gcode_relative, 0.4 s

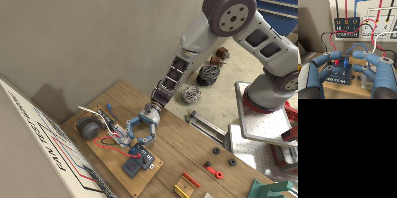R 841 374 104, 29 95 -11, 96 -30 -1, 23, tips 18 -20 131, 18 20 131, -18 20 131, -18 -20 131. Base. Camera 711 554 655, 18 -57 -80, -97 -24 -5

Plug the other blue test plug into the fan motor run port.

G91 G1 X6.7 Y-18.1 Z13.7 A-13.6 B-3.5 C-7.5 S23.1
